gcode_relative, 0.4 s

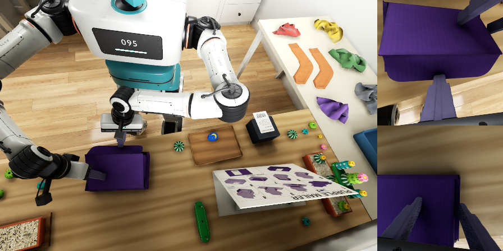R 515 -129 116, -2 15 -99, -7 -99 -15, 70. L 387 -48 131, 23 -22 -95, 20 -94 27, 0. Base. Camera 589 163 819, -41 8 -91, -5 99 11

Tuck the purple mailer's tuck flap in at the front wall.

T1 G91 G1 X-1.8 Y0.0 Z-2.3 A0.0 B-0.1 C-0.2 S70.0
T2 G91 G1 X26.2 Y1.9 Z-18.9
